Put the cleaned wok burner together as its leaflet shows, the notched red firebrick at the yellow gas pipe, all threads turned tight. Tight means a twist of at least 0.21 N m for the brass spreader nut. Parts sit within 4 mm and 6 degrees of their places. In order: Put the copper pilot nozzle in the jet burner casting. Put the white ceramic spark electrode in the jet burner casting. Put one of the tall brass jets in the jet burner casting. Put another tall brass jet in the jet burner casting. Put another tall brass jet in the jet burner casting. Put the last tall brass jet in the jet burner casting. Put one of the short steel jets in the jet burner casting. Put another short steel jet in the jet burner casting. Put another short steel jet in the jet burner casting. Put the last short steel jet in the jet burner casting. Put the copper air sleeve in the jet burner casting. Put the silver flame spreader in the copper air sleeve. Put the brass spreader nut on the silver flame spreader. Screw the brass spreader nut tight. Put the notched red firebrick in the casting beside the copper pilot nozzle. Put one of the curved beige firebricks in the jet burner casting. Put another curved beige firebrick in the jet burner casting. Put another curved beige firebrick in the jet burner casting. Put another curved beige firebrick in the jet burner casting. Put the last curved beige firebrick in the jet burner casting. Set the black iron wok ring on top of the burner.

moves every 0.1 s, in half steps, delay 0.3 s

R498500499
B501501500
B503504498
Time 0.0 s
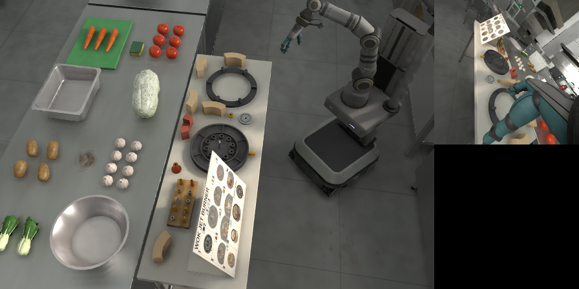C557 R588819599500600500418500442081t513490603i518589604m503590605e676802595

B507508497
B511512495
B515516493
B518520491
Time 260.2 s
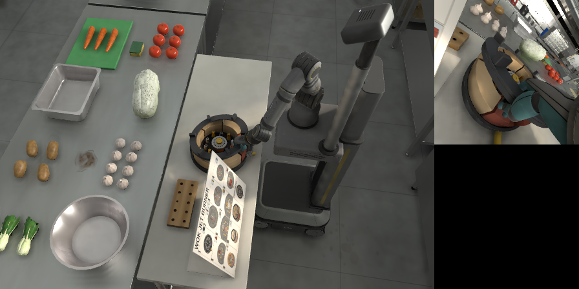C557 R524865480508600494421510560000t512544599i518540603m504532598e582757504

hold
hold
R507502497502494501500t504513493i498488494
R508502499502492501500t500499500i500499500m500499500
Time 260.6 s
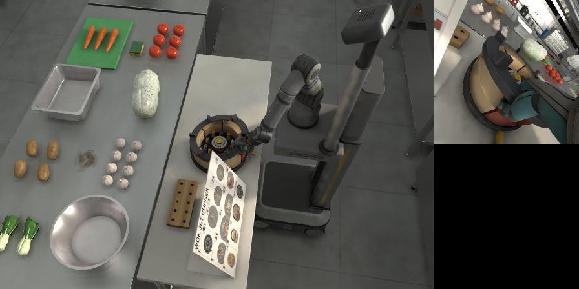C557 R525867480507600494420509560000t512544599i518540603m504532598e582757503

R508500499i500501500m500501500
R508496499t500499500i500501500m500502500
R508494499t500499500i500502500m500504501
Rt500497501i500502500m500504501
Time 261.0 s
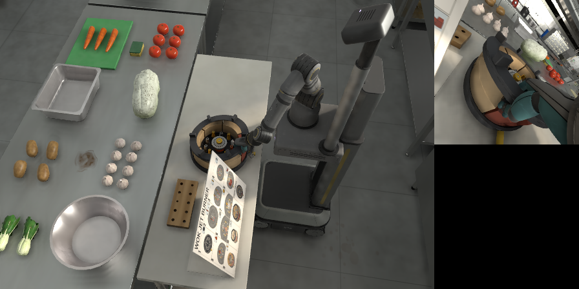C557 R525867480507600494420509559000t512542599i519541604m504532598e582758503

R507492500t500485504i500510501m500517505
R506490499t500472505i499518501m500525506
Rt499460504i499525500m499538506
Rt500467499i498522498m499523503
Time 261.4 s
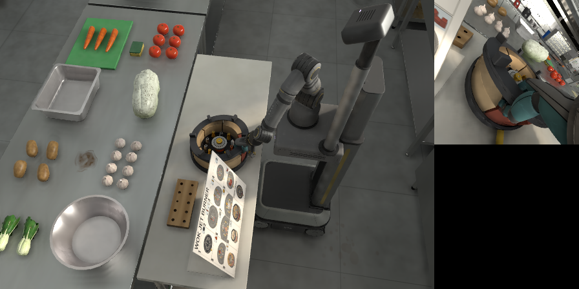C557 R526867479508600494419510557000t514541599i519547604m504536598e582757503

Rt500487500i497517498m499514500
Rt500504500i499503500m500502500
Rt500510502i500494502m500498501
Rt500508501i501491502m500496501
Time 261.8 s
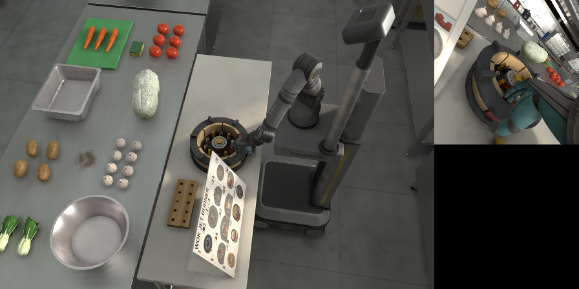C557 R526866479507600495418509557060t513500603i517575603m503571605e583757504

hold
Rm500498500
R498502503
R496502502
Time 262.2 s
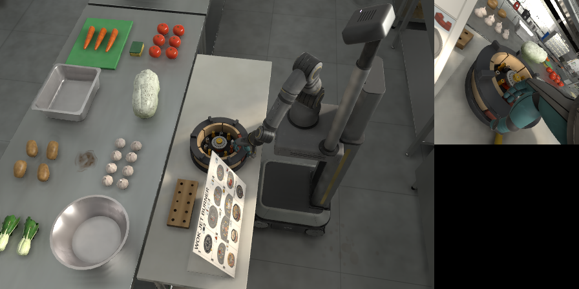C557 R526866479507600495418508557047t513510605i517569605m503569605e583757503

hold
hold
hold
R498486503
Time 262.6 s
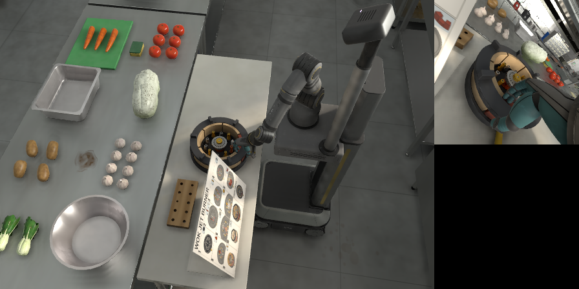C557 R526866479507600495418508557044t513511605i517567605m503567605e582757503

R498470503
R494444505
R489420509
R478404517
R469398522
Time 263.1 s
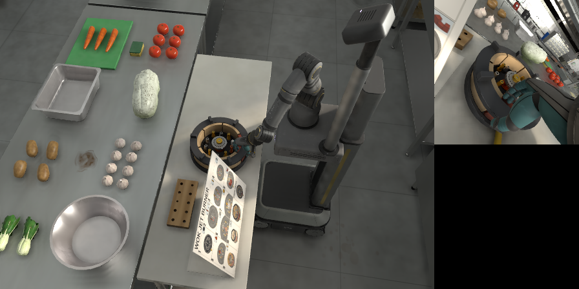C557 R526865479507600495418508557044t513511605i517567605m503567605e583757504

R468412524
R473432520
R482456514
R489474509
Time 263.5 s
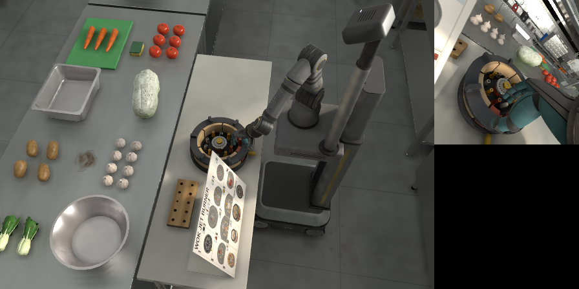C557 R522849481507600495418509557044t513511605i517567605m503567605e590753514

hold
hold
hold
hold
